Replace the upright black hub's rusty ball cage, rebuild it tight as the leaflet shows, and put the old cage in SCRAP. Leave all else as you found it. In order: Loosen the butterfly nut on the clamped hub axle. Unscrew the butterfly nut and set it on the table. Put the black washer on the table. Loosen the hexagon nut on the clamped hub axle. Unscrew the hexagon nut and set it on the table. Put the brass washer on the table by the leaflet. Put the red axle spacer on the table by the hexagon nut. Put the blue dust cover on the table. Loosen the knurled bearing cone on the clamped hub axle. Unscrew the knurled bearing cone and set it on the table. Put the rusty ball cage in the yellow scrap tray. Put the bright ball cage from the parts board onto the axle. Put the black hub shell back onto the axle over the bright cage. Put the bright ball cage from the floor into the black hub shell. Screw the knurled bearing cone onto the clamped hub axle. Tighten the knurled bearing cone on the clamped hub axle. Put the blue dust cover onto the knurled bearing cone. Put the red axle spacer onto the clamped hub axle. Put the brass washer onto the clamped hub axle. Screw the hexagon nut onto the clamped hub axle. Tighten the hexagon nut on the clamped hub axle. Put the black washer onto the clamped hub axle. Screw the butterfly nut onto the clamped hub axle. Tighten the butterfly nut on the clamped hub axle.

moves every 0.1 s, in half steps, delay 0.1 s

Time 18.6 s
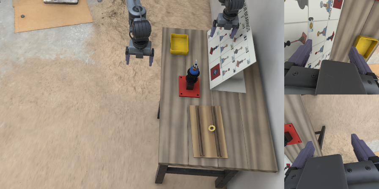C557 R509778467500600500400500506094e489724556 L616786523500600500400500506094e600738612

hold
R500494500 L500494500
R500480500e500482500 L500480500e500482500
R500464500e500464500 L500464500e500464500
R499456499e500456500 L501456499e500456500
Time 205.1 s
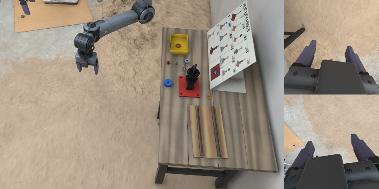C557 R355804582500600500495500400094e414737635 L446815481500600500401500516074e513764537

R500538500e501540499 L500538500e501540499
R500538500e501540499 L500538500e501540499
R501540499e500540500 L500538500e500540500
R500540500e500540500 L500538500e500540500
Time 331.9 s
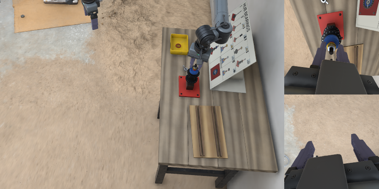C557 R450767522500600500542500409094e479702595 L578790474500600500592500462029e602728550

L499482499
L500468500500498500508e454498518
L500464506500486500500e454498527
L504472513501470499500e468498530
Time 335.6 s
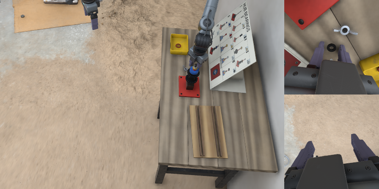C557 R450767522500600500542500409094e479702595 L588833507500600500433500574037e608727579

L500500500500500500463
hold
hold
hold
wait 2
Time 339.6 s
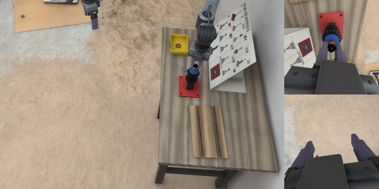C557 R450767522500600500542500409094e479702595 L578788474500600500405500530022e606729559

hold
L500500500500500500514
hold
hold
hold
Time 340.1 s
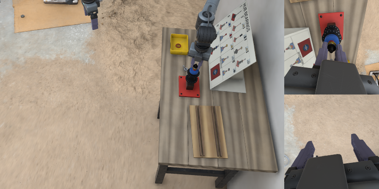C557 R450767522500600500542500409094e479702595 L578788473500600500405500530030e606729559

L500498500
L500484500
L500470500
L500476500
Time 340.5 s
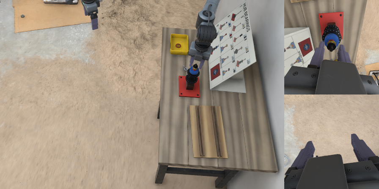C557 R450767522500600500542500409094e479702595 L577785474500600500405500530036e607729559

Le496500504
hold
Le487500507
hold
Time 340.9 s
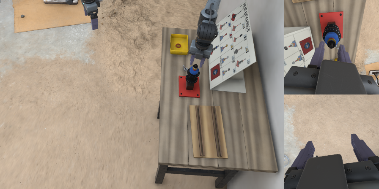C557 R450767522500600500542500409094e479702595 L577784474500600500405500530036e606729559

Le487500504
L501500501500500500497
L500488511500492500500
L499476525500480500500e496500523
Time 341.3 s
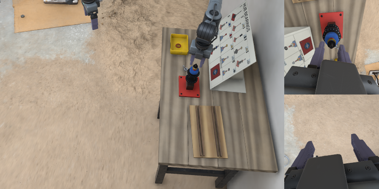C557 R450767522500600500542500409094e479702595 L578784474500600500404500529036e604729560

L497484552500464500500e510498546
L493504578500448500500
L493532586501438501500
L496556578501434501500
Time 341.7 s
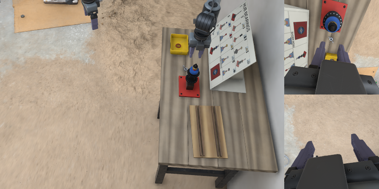C557 R450767522500600500542500409094e479702595 L576782487500600500400500498033e607728570

L497574561500442500500
L496588545500456500500
L496592531500474500500
L498592521500490500500
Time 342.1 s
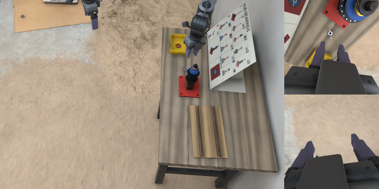C557 R450767522500600500542500409094e479702595 L576799499500600500408500460033e614726579

L500586514
L500574508e491504484
L498560504e494504481
L501548501
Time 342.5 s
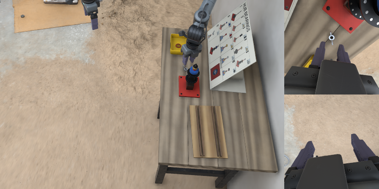C557 R450767522500600500542500409094e479702595 L575817502500600500409500458033e612727577

L500536500
L500524500
hold
L500502500
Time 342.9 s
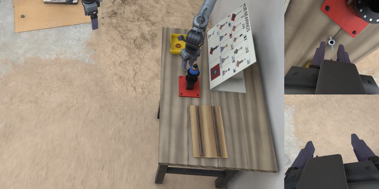C557 R450767522500600500542500409094e479702595 L575824502500600500409500459033e610727574

hold
hold
L500512500
L500526500
L499532499
